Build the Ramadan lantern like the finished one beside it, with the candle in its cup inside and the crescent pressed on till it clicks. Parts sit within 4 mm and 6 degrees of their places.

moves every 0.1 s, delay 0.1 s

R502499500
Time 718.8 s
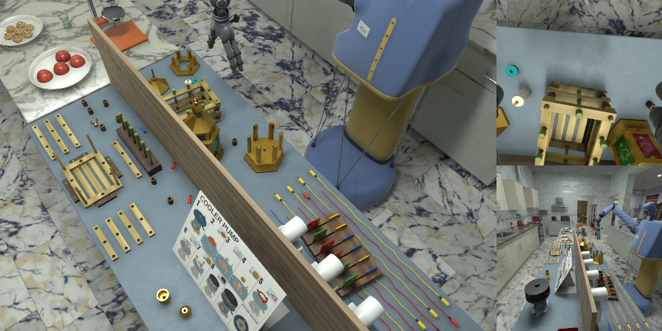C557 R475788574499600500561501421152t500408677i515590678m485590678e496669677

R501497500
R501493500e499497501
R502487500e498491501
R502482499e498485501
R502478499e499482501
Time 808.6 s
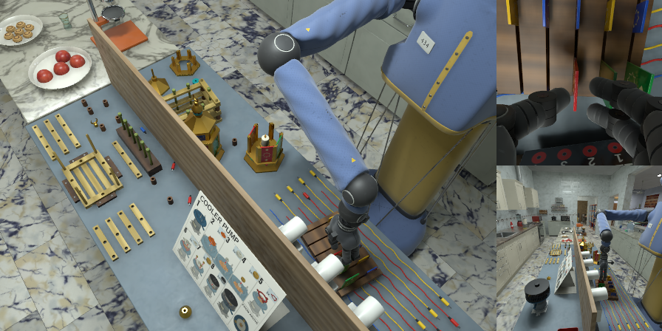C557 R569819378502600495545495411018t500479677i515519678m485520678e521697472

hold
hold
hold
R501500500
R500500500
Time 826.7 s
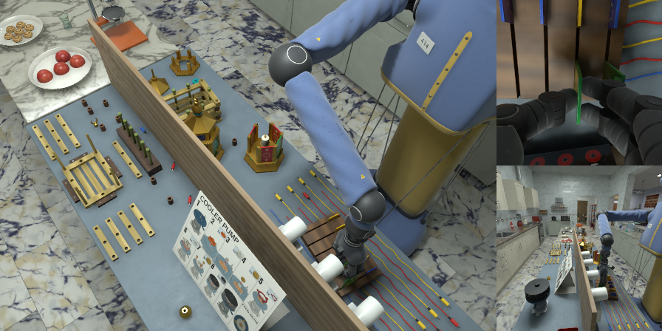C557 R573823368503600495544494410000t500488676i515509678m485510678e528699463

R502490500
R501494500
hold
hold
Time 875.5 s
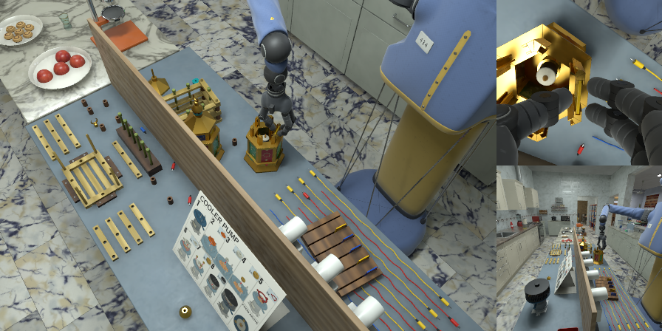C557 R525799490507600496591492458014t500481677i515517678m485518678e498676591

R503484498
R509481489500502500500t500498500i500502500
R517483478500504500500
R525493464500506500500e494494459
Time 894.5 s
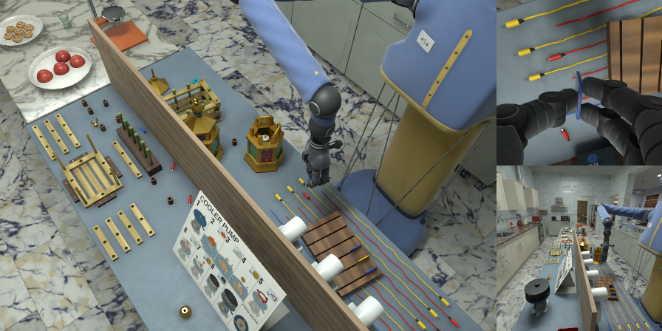C557 R551801439502600493528493404000t500489676i515510678m485510678e496677530

R463474545501507500500
R462474545501507500500
R462474545501507500500e503489568
R463474545501506500500e506489568
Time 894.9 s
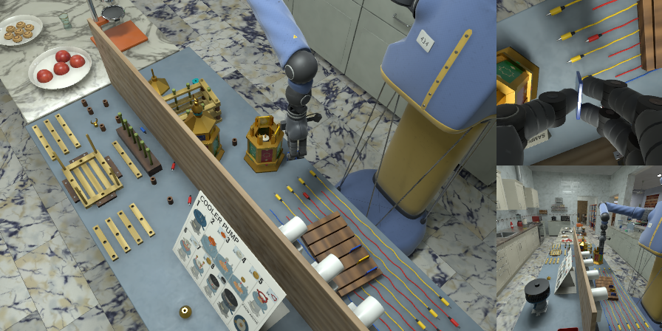C557 R534790460502600492518492402000t500489676i515510678m485510678e495671560

R463477544501504500500e509492562
R469490538501503500500e508500551
R476503529501502500500
R487512515
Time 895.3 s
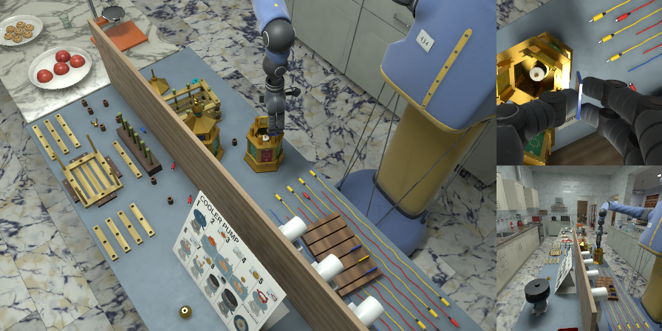C557 R517782481502600492510492401000t500489676i515510678m485510678e499669590

R496515504
R501510499
hold
hold
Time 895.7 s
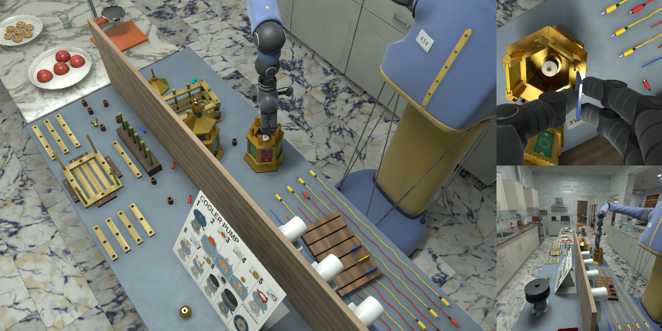C557 R515787483502600493510493401000t500489676i515510678m485510678e499671590

hold
hold
hold
R502499499
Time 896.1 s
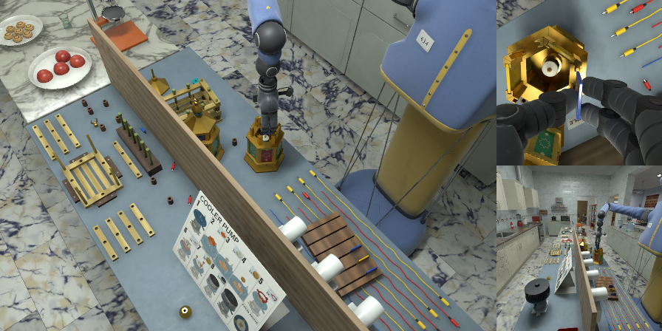C557 R515787483502600493510493401000t500489676i515510678m485510678e499671591

R503498499
hold
hold
hold
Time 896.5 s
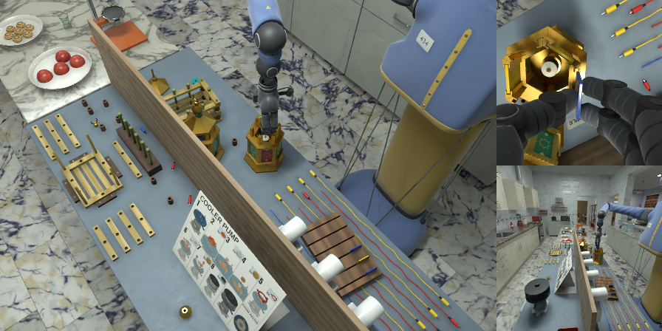C557 R515787483502600493510493401000t500489676i515510678m485510678e499671590

R502501500500500501500
R502503500
R502504499
R502504499
R502504500
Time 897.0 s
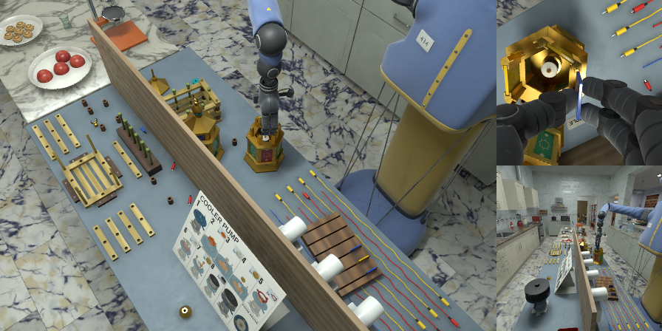C557 R515789483501600493510493401000t500489676i515510678m485510678e498672590

R502504500
hold
hold
hold
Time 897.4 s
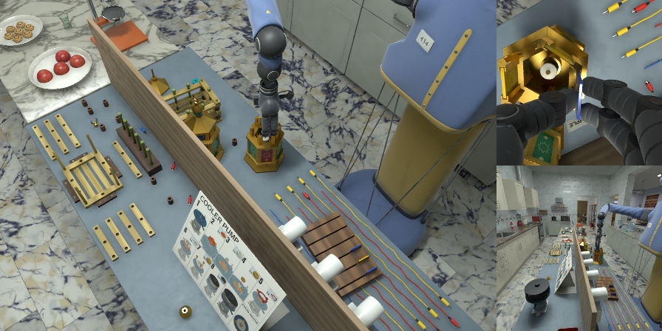C557 R515791483501600493510493401000t500489676i515510678m485510678e498673590

R501503499
R501508500
R502513500e499506499
R502515500t500508497i500493498m500493498
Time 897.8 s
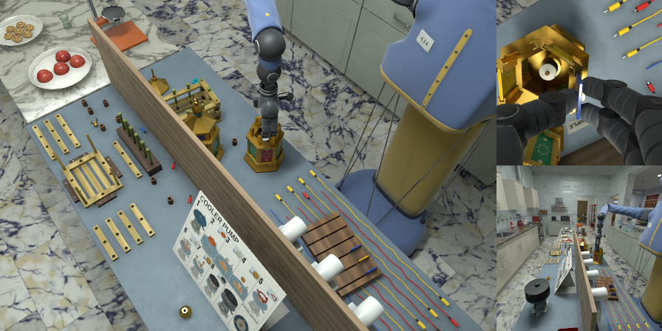C557 R515793483501600493510493401000t500489676i515510678m485510678e498675589

R501513500t500503499i500498499m500498499
R501509500t500499500i500501500m500501500
Rt500498500i500502500m500502500
R502500500t500497500i500503500m500503500
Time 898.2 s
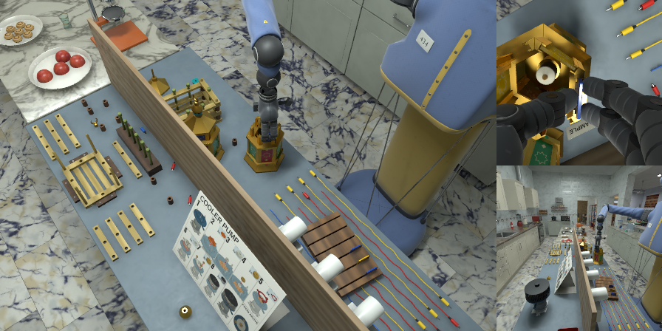C557 R515799483501600493510493401002t500487677i515512678m485512678e497677588

R502500500t500496500i500504500m500504500
Rt500495500i500505500m500506500
Rm500504500
R502497499t500497500i500503500m500504500
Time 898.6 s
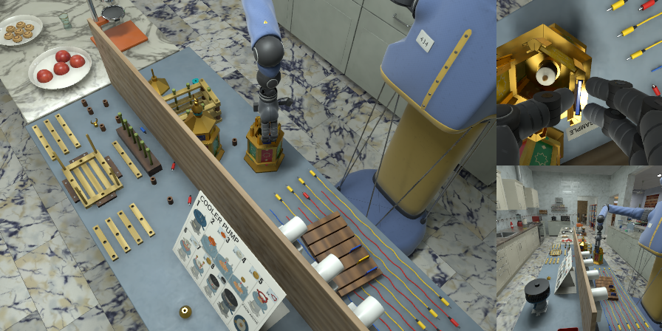C557 R515799483501600493510493401012t500482677i515516678m485516678e497677588

R502490499t500497500i500502500
R503483497i500502500
R511481488
R521484476500499501500e497489474
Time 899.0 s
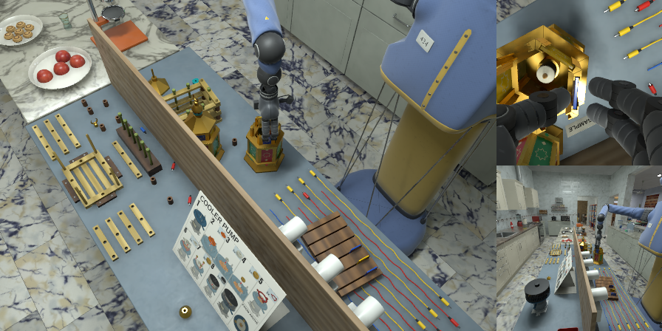C557 R516795482501600493510493401017t500479677i515519678m485519678e497676588

R530494463500497501500e494494456
R537505454500496500500e493502444
R540513452500495500500e495508437
R540516453500494500500e497512438
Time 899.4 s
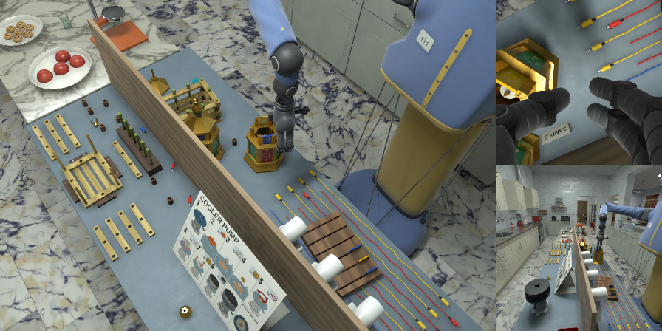C557 R529794465501600493514493401018t500479677i515520678m485519678e495673569

R540516454500494500500e500513438
R539516454500494500500e503514438
R539516453500494500500e507514437
R540517453499493500500e510515440
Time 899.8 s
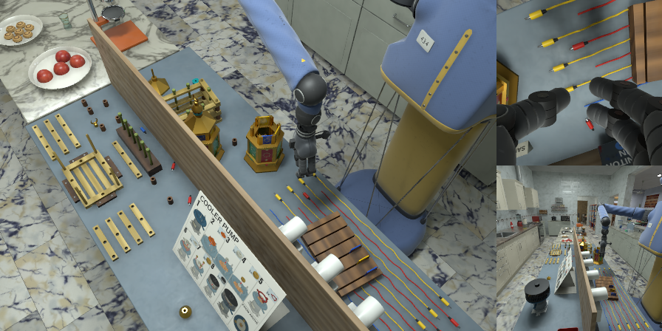C557 R547803442501600494524494403018t500479677i515520678m485519678e496678532

R540517453499493500500e514516440
R539516454500493500500e516516442
R539516453500493500500e519517443
R539516453499494500500e522517445
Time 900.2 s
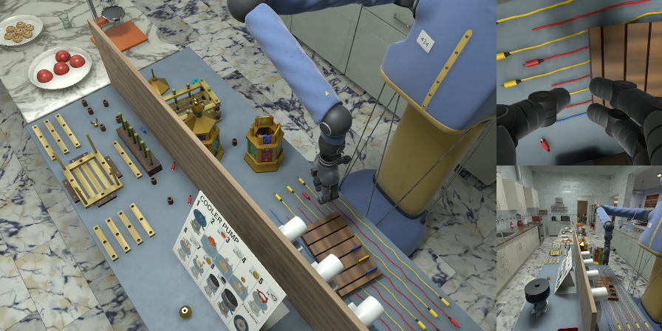C557 R563811421502600495535495406018t500479677i515520678m485519678e503684505

R540517453499495500500e524518447
R539516453499495500500e528517447
R539518454499495500500e530520450
R537519455499496501500e530519454
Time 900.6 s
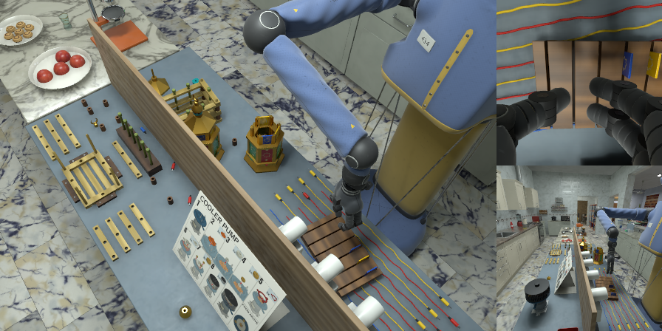C557 R579819400503600496542495409018t500479677i515520678m485519678e515691480

R531523464499497501500
R523525473
R513524486
R504518496
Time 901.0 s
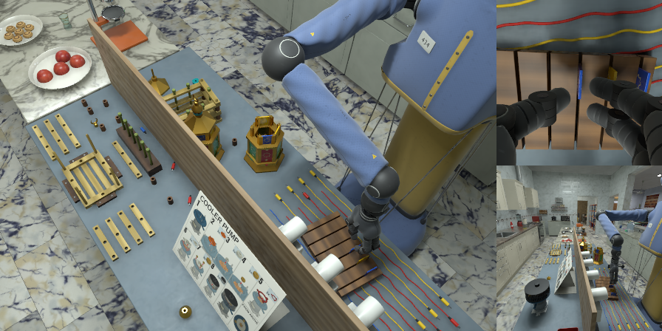C557 R589828388502600496544495410018t500479677i515520678m485519678e523698468

R499508501
R500502502
hold
hold
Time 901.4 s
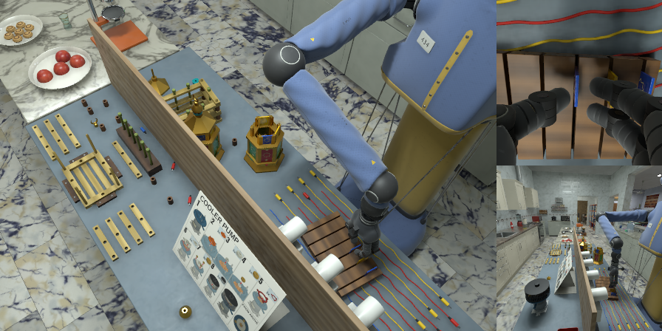C557 R589832388502600495544495411018t500479677i515520678m485519678e525703467

hold
hold
R500499500
hold
hold
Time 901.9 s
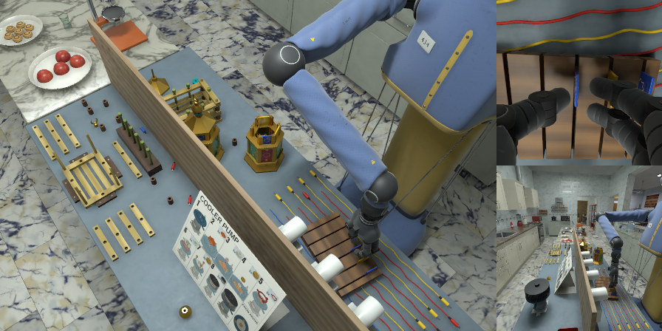C557 R589832388502600495544494411018t500479677i515520678m485519678e524703467

hold
R501505500
R501512501e502507498
R501514501
R501512500500500500500
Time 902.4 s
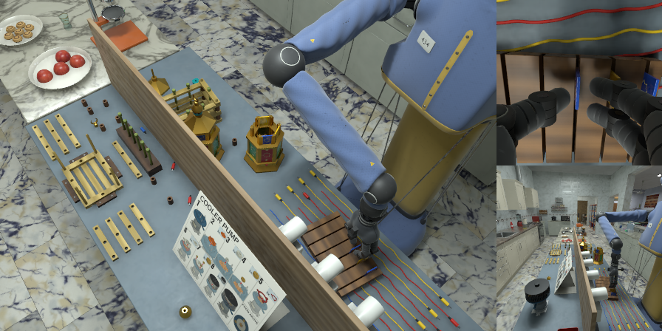C557 R589835388502600495544495410018t500479677i515520678m485519678e525705467

hold
R502501501
Rt500504500i500496500m500495500
Rt500505500i500495500m500494500
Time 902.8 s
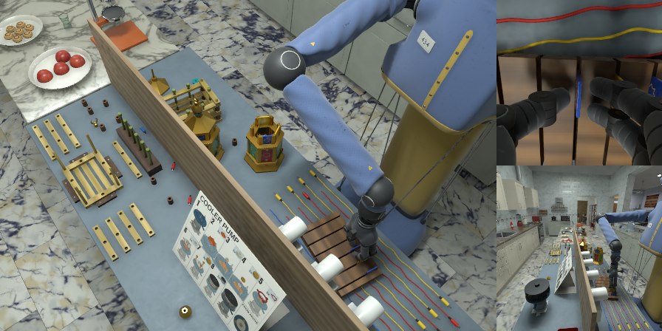C557 R589838388502600495544495410018t500479677i515520678m485519678e525706467

Rt500505500i500495500m500494500
Rt500505500i500495500m500494500
Rt500505500i500495500m500494500
Rt500505500i500495500m500494499
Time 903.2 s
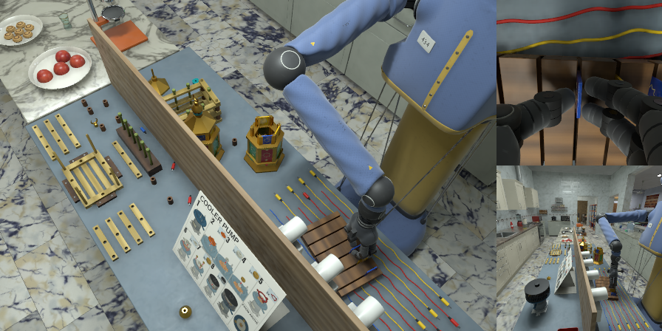C557 R589838388502600495544494410005t500486677i515513678m485512679e525706467

Rt500501500i500495500m500498499
R501500500t500502499i500499499m500497499
R501499500t500507497i500496498m500493497
R501496500t500511495i500494497m500490496
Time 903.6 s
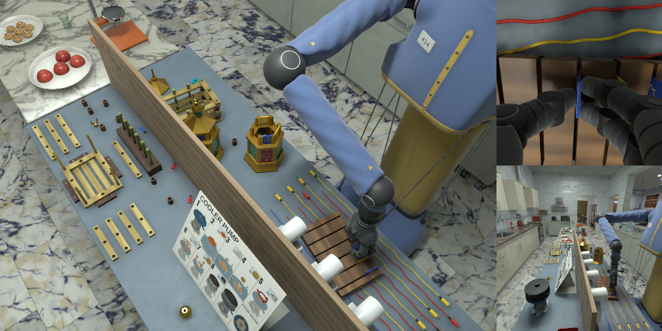C557 R589838388502600495544494410001t500487677i515511678m485510679e525706467

R501492500t500512495i500492497m500489496
R501487500
R501484500
R501485500
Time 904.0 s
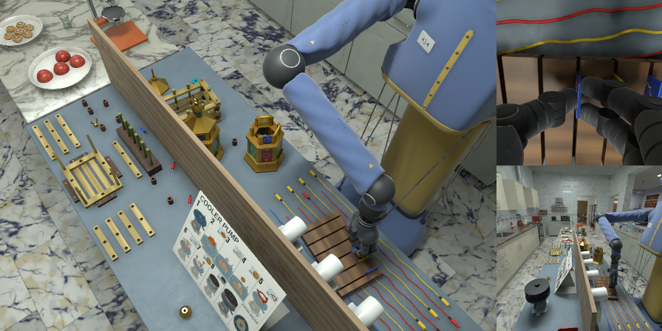C557 R589835388502600495544494411000t500488676i515510678m485509679e525704467

R500489499
R501494499
R501497500
hold
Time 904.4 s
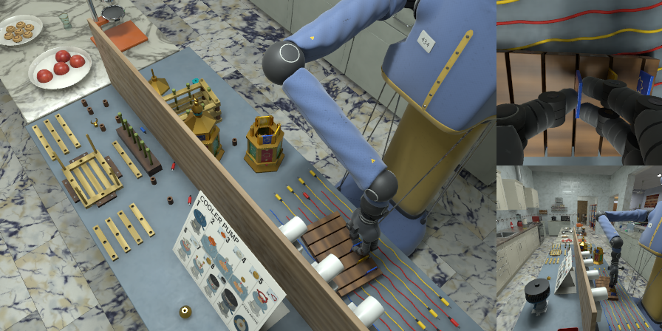C557 R589831388502600495544494410000t500488676i515510678m485509679e524702468

hold
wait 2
R502500500
hold
hold
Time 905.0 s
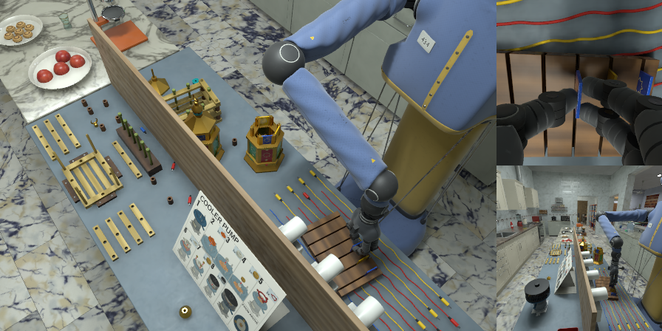C557 R589831388502600495544494410000t500488676i515510678m485509679e524702468

hold
R501491501
R499483503
R491476512500499500500e488481514
R482472523500498500500e480475525
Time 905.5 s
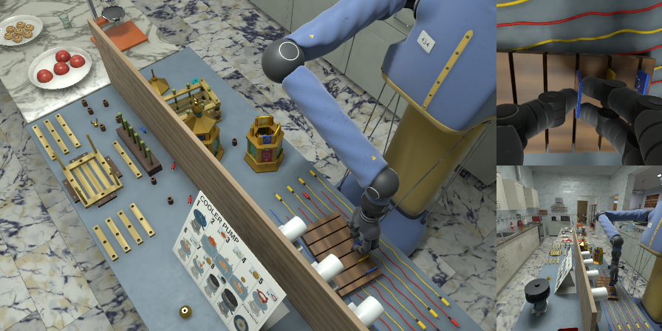C557 R588826389502600495544494411000t500488676i515510678m485509679e522697470

R473471534500496500500e474475536
R468474541500494500500e471478544
R466476545501493499500e470479551
R465475544501492500500e473478551
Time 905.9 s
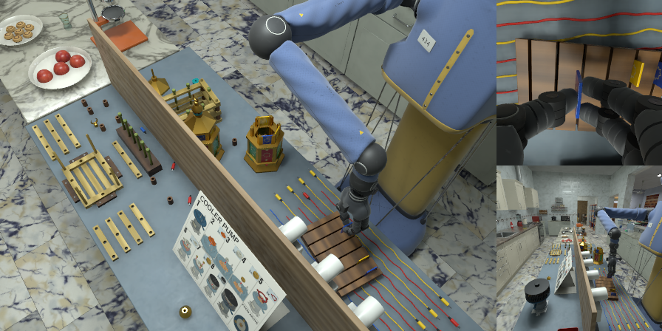C557 R576815405502600494550494414000t500488676i515510678m485509679e510686489

R465476544501491500500e476479552
R466475544501491500500e477478556
R466476545501490500500e480479558
R466476544501490500500e484479557
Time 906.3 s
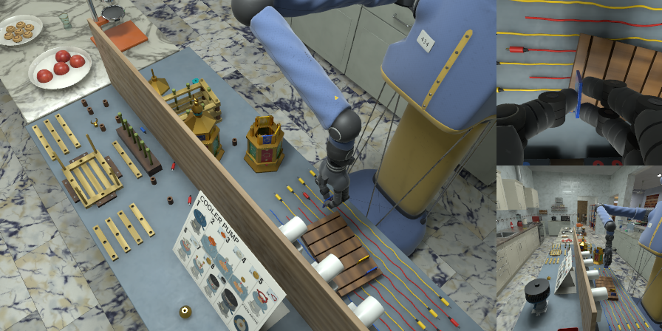C557 R563806422503600494560494420000t500488676i515510678m485509679e503679507

R465476543501490500500e487480558
R465477544501489500500e489482561
R465476544501489500500e492483562
R466475543501490500500e495483562
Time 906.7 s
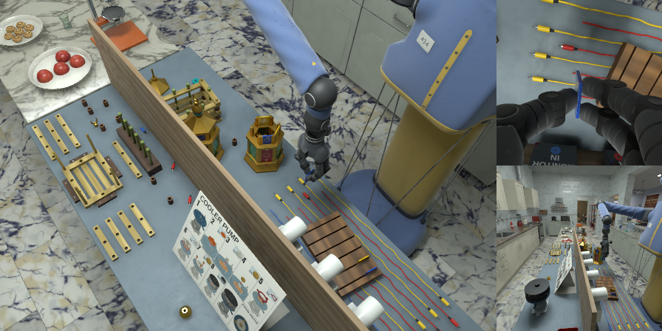C557 R548796442504600495572494431000t500488676i515510678m485509679e497670533

R466476543501490500500e498485561
R466477544501490500500e501487561
R465477544501490500500e504488561
R465478544501491500500e506490560
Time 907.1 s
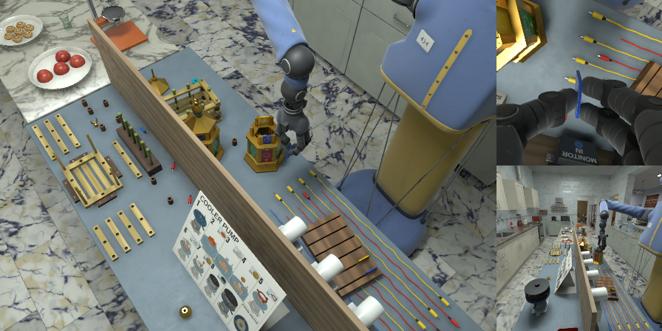C557 R531785464505600496583493444000t500488676i515510678m485509679e497661567

R465482545501491500500e508494557
R464487545501492501500e509499556
R463492546500493501500e511504553
R464499546501495501500e510508550
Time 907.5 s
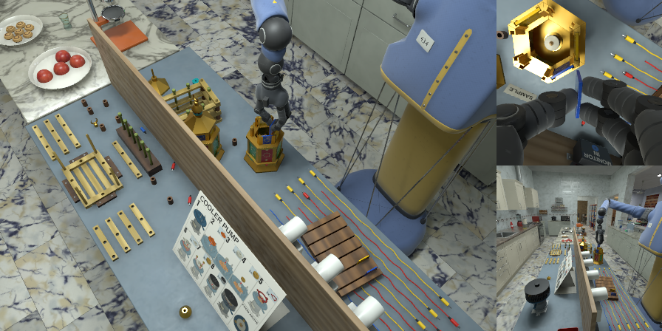C557 R515778485506600496589493455000t500488676i515510678m485509679e502660593

R472509536501497500500e507511536
R481520525501498500500
R491521512
R498516503
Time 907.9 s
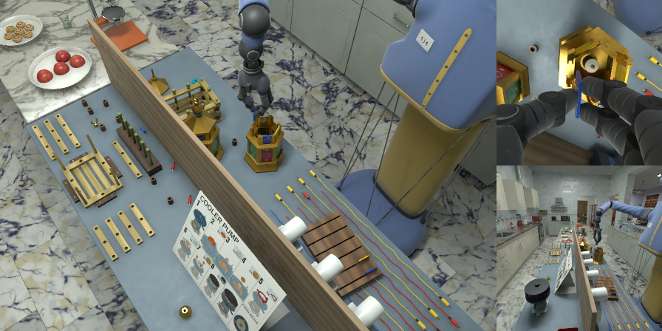C557 R505782498507600497591492460000t500488676i515510678m485509679e504664603

R502507499
hold
R502499499500500501500
hold
